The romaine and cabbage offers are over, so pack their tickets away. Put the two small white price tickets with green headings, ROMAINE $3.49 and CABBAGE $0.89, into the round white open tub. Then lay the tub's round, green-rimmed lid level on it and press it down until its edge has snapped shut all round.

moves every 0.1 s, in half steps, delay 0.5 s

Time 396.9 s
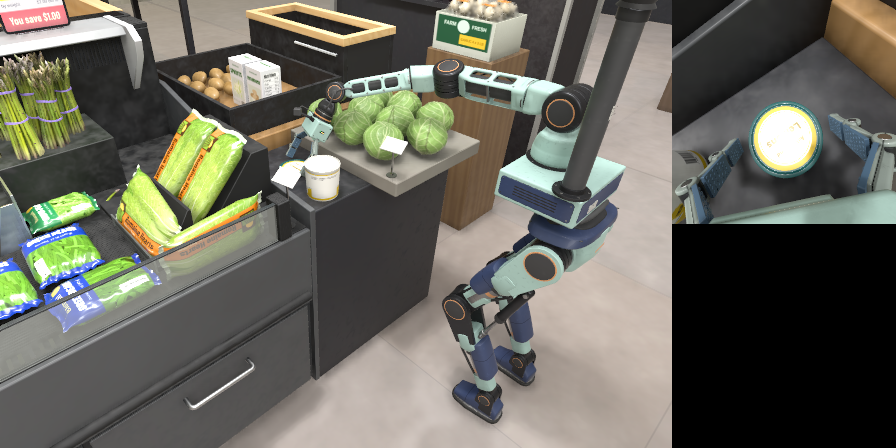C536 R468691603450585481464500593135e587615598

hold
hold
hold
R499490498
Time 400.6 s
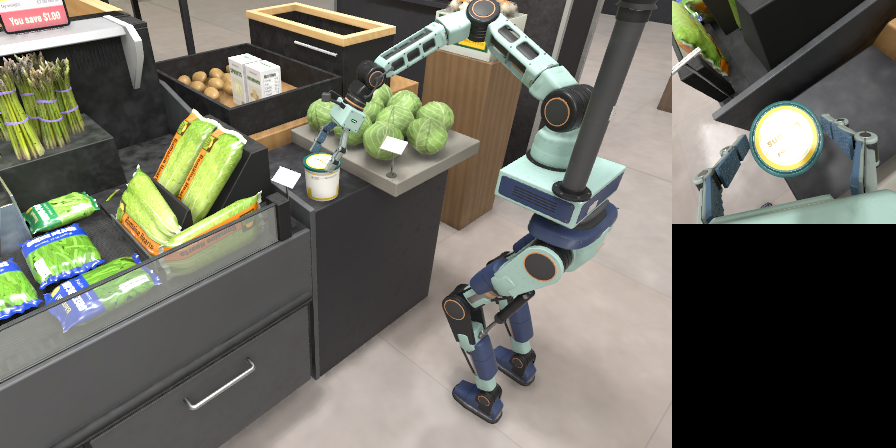C536 R492665564450585481464500593123e605574601

R500484500
R498472501
R498468501
R500474500500500500461
R500486500
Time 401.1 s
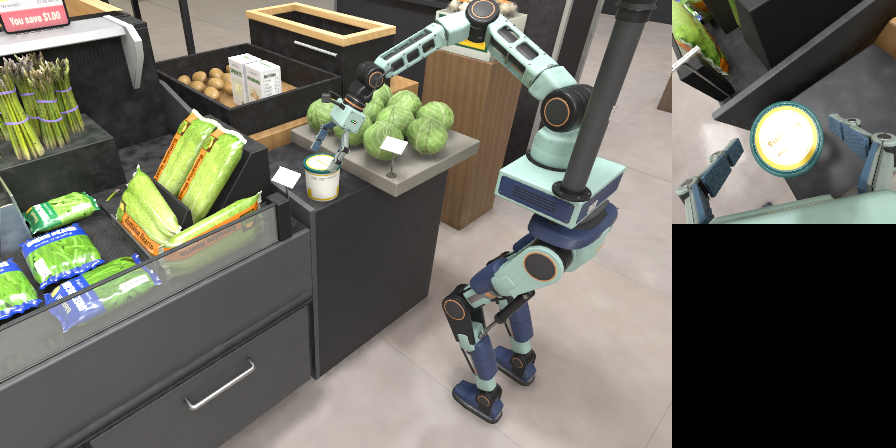C536 R491665564451585481464500593135e605574602

hold
hold
hold
hold
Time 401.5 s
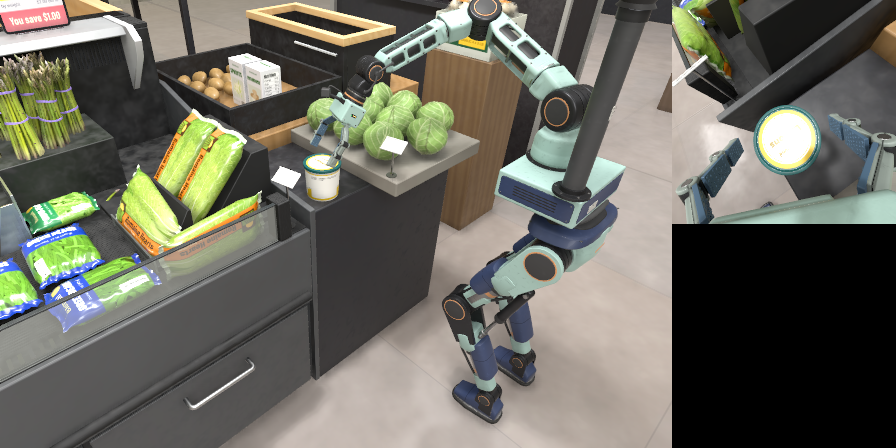C536 R491659564450585481464500593135e606572601

hold
hold
R502508499
R502516499
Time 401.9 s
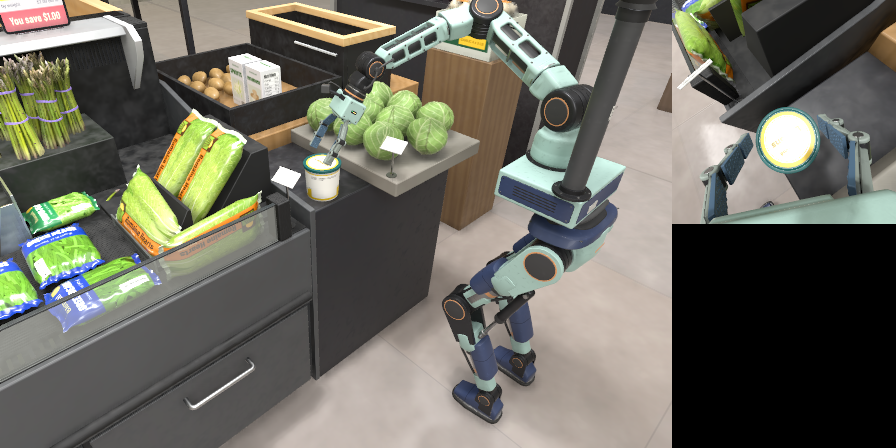C536 R491658564450585481464500593096e606572601

R500518500
R500516500
R500516500
R497516499
R497520499
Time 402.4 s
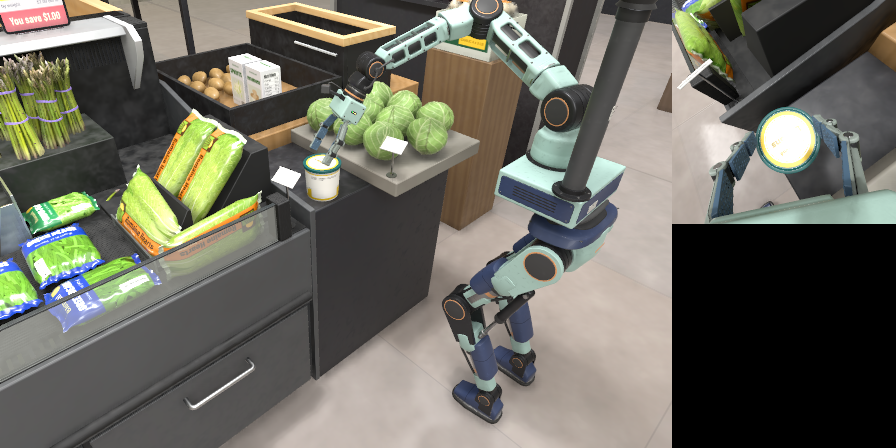C536 R492659564450585481464500593096e606572601

R497524499
R497526499
R495526498
hold
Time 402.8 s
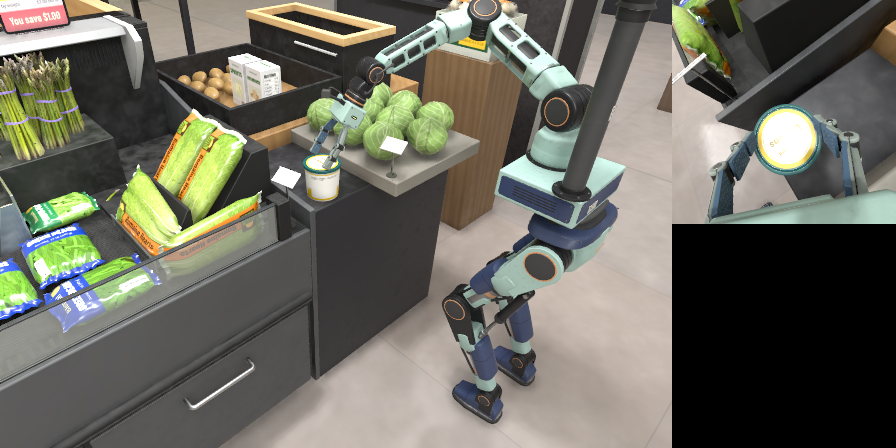C536 R491662564450584481464500593096e605573601

hold
R500516500
R503504501
R503490501
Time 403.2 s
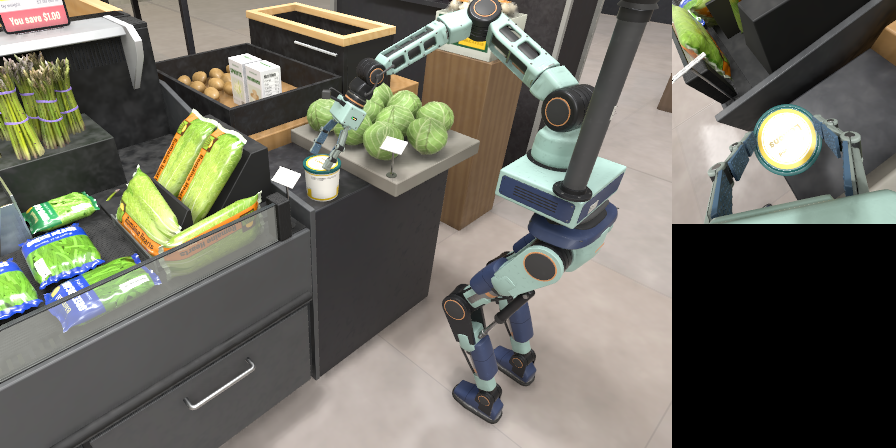C536 R491662564449584481464500593098e605574601

R503480501499500498539
R500480500
hold
hold
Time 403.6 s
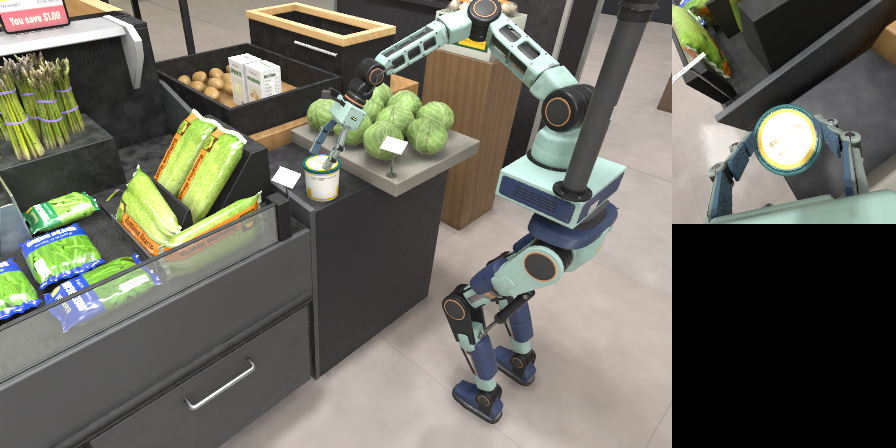C536 R491662564450584481464500593097e605573601

hold
hold
hold
hold
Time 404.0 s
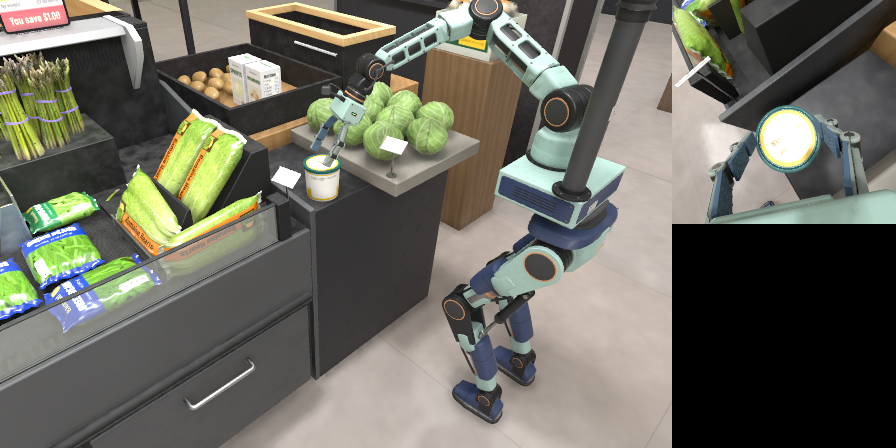C536 R492659564451585481464500593107e606572601

R500514500
R498526501
R497532499
R497528499
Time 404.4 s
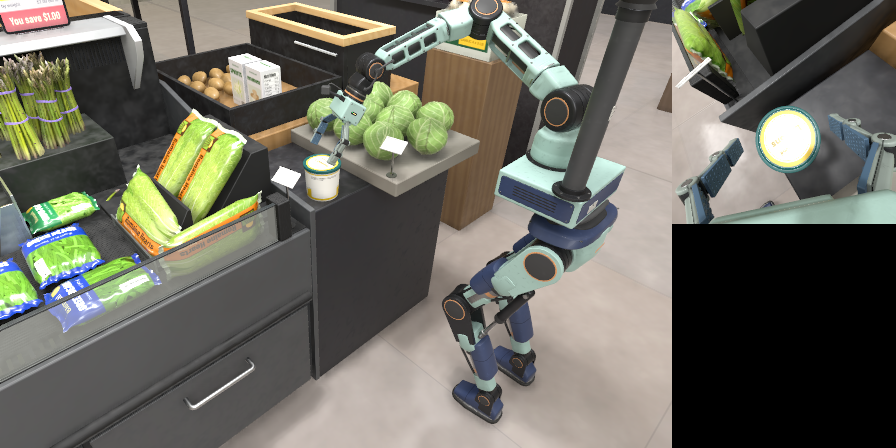C536 R491659564451585481464500593135e606572601

R499516498
R500504500502500499470
R501500502
hold
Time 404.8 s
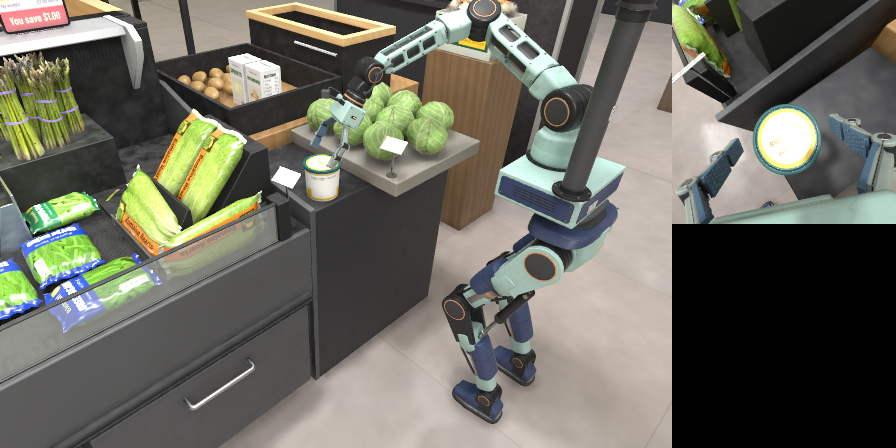C536 R491664564451585481464500593135e605574602

hold
hold
hold
hold
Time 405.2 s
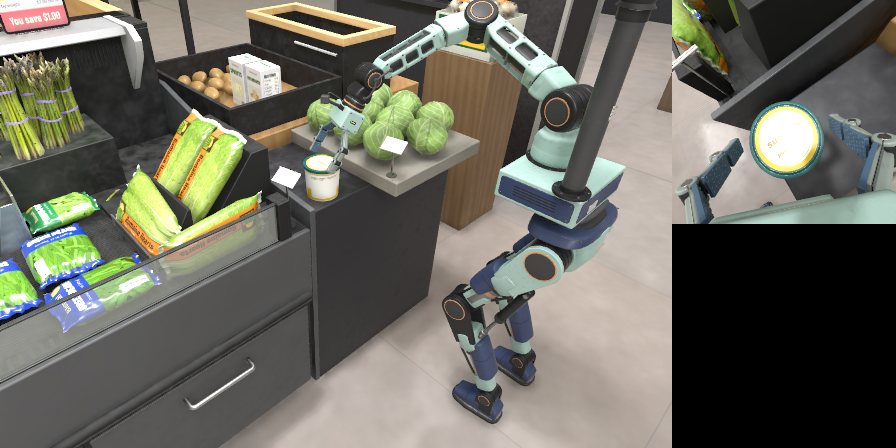C536 R491666564451585481464500593129e604575601

R500498500
R500494500
R500490500
R500488500
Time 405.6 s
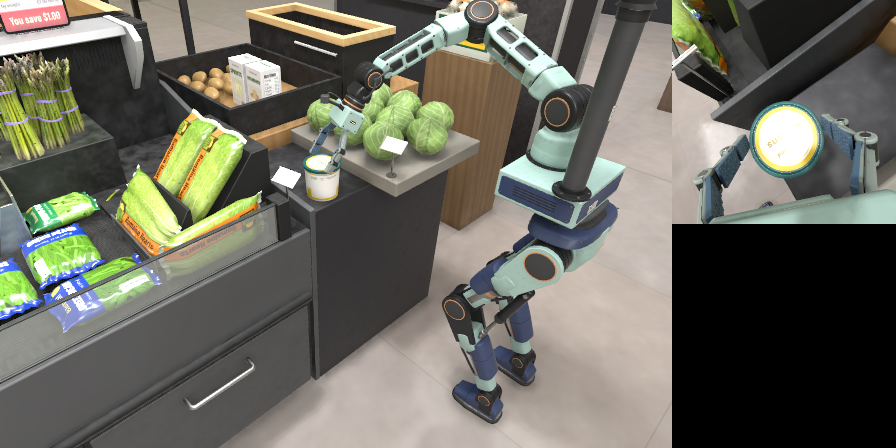C536 R491666564451585481464500593117e604575601

hold
hold
R499498498
hold
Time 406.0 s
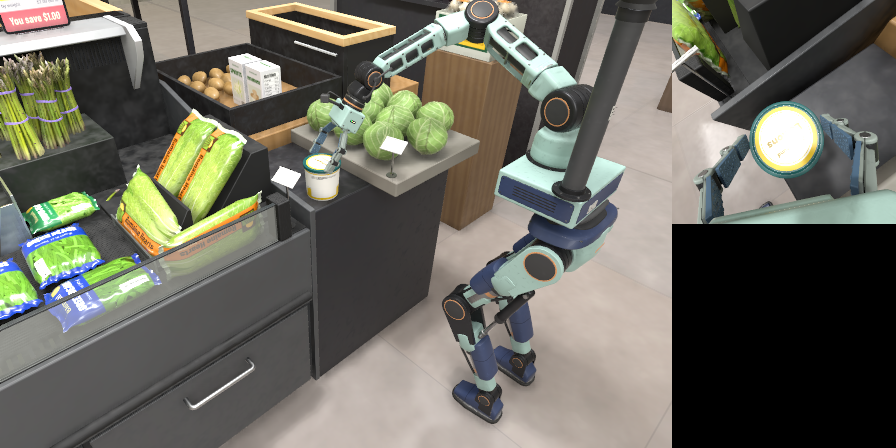C536 R491665564451585481464500593117e604574601

hold
R500500500
R500504500
R500508500
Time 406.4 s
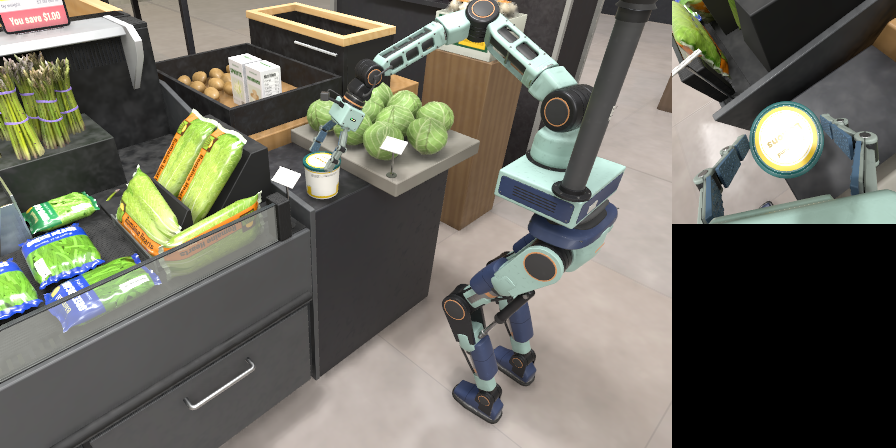C536 R491664564451585481464500593117e604574601

R500510500
R500508500
R501506502
hold
R500500500501500502518
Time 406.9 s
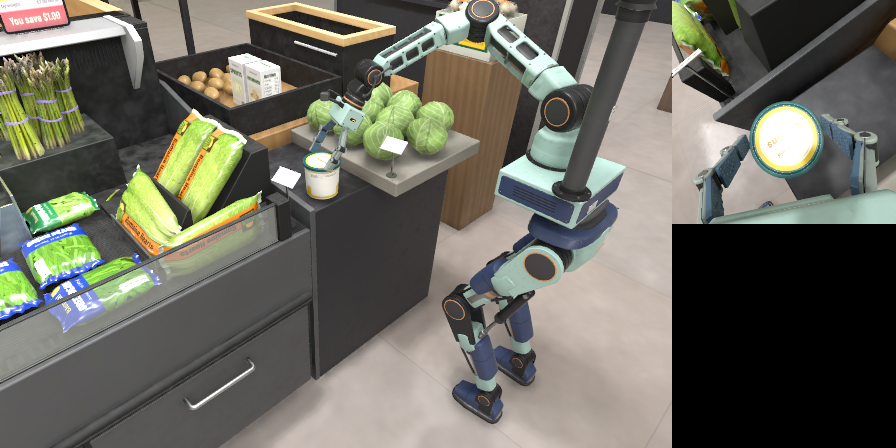C536 R491664564451585481464500593117e604574601

hold
R500500500500500500500
hold
hold
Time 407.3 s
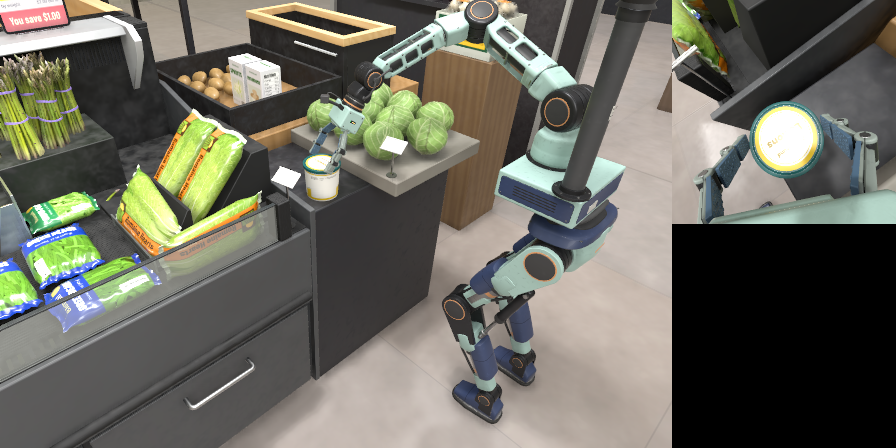C536 R491666564451585481464500593117e604575601

hold
R500496500
R503486501
R505468502
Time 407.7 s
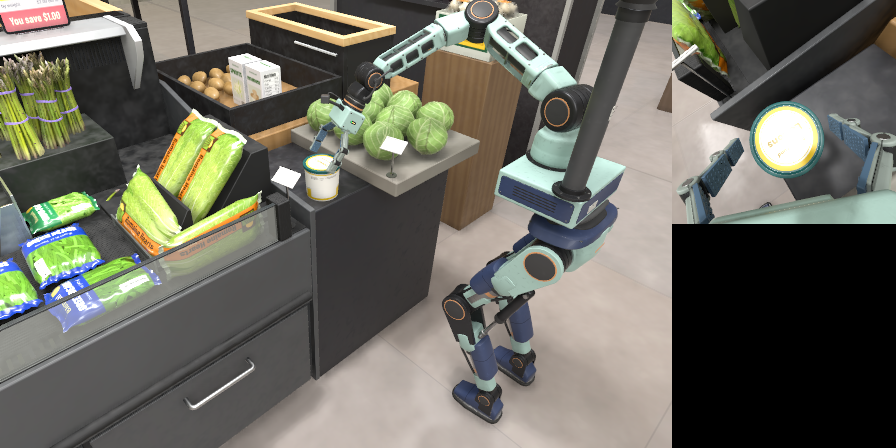C536 R491666564451585481464500593135e604575601

R509450505
R516430506
R521414508
R526408508
R527416510
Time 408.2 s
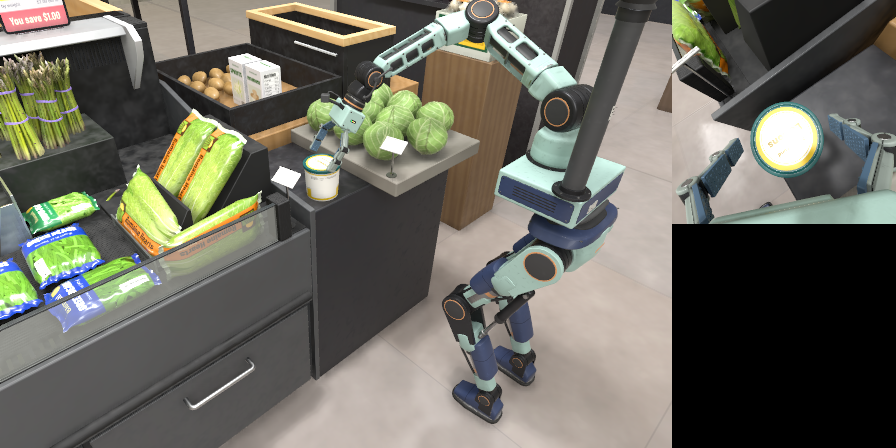C536 R491663564451585481464500593135e605573601

R521434508
R513456505
R508474503
hold
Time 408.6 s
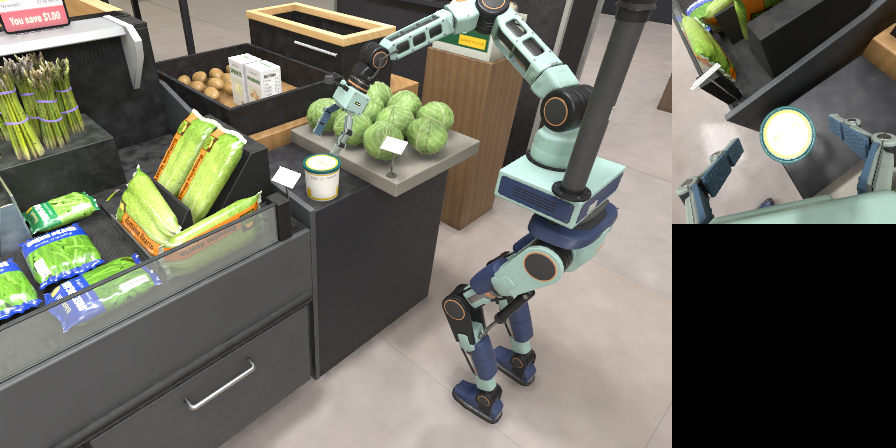C536 R495647566450585482464499593135e613565601

R500498500
hold
hold
hold
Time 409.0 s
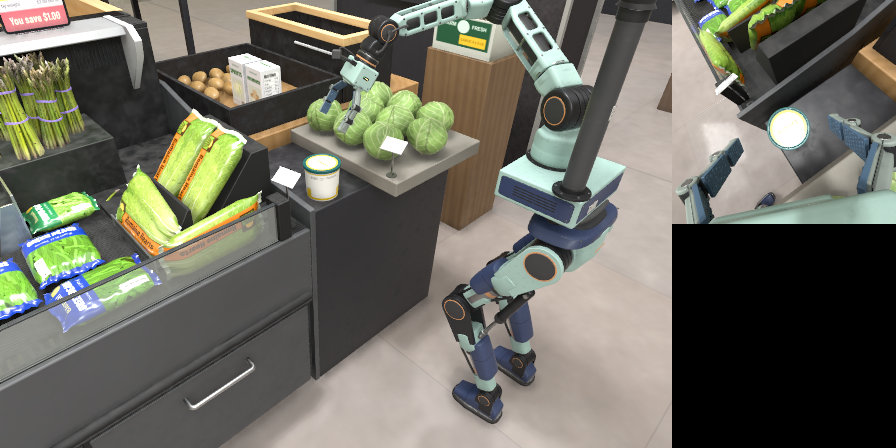C536 R499634567451585482464499593135e619561601

hold
hold
hold
hold
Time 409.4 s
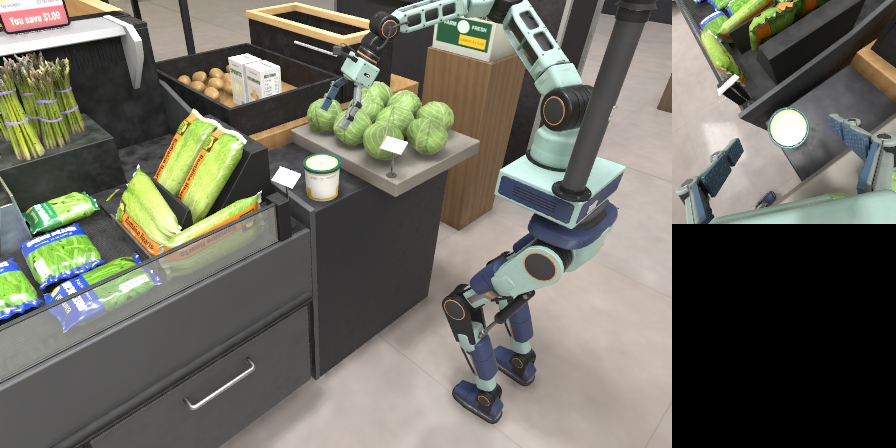C536 R500633567451585481464500593135e619561601

hold
hold
hold
hold
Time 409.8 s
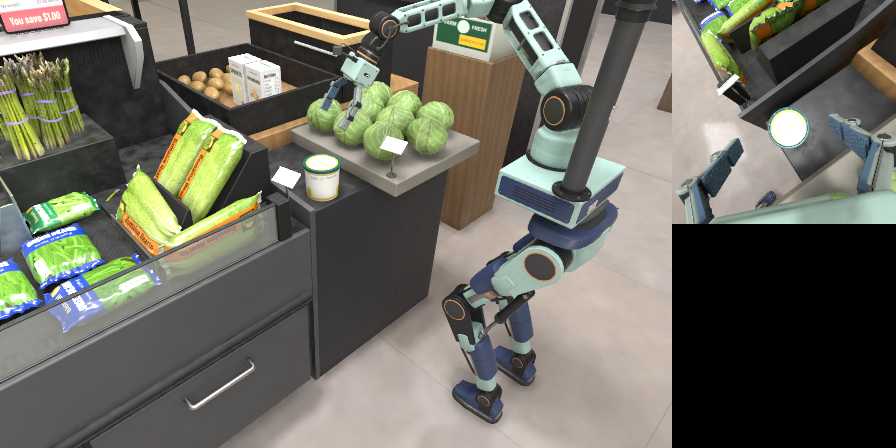C536 R500633567451585481464500593135e618561601

hold
hold
hold
hold
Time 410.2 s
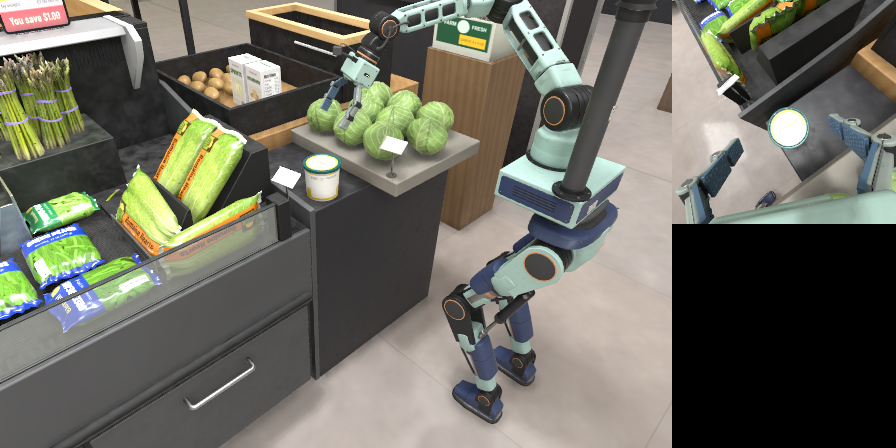C536 R500633567451585481464500593135e618561601

done
